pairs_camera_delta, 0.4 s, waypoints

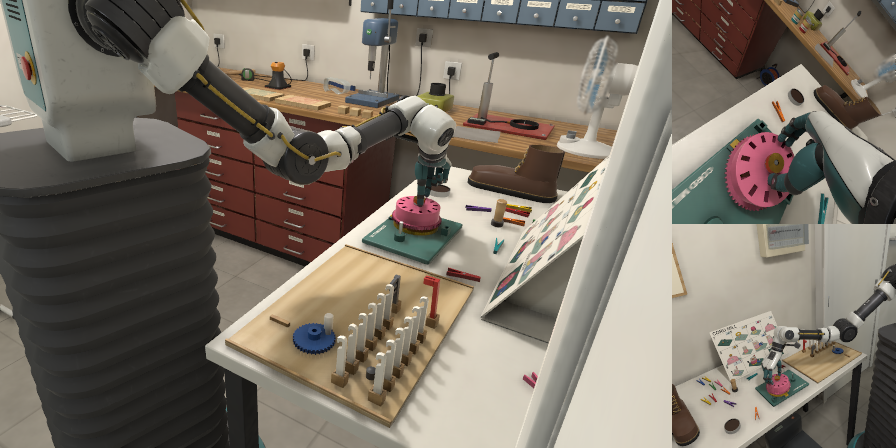R 212 -71 1161, -5 89 44, 30 -41 86, 50, tips 13 10 125, 24 75 125, 6 75 126, -10 40 66, -22 40 59. Base. Camera 535, 5 -89 -45

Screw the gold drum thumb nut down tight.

position x=-16 y=-2 z=+5 rotation rx=-0.1 ry=-0.1 rz=+0.1 grip=-19 thumb thumb_x=+2 thumb_y=+10 thumb_z=+0 index index_x=+0 index_y=+0 index_z=+0 middle middle_x=+0 middle_y=+1 middle_z=+0 ring ring_x=+0 ring_y=+0 ring_z=+0 little little_x=+0 little_y=+0 little_z=-1 | base forward=+0 left=+0 turn_left=+0.0
